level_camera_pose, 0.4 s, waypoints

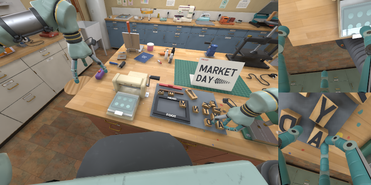R 484 517 209, 0 100 0, 96 0 -27, 34, tips 0 -56 146, 8 5 147, -9 5 147. L -261 293 407, 0 100 0, 100 0 9, 142, tips 0 82 147, 71 -41 147, -71 -41 147. Base. Camera 557, 0 75 66, 100 0 0
R621629302500600500596500473034t500500500i500500500m500500500 L435573352500600500600500509142t500500500i500500500m500500500 B500500500

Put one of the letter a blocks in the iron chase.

R621629302500600500596500474022t500520500i500499500
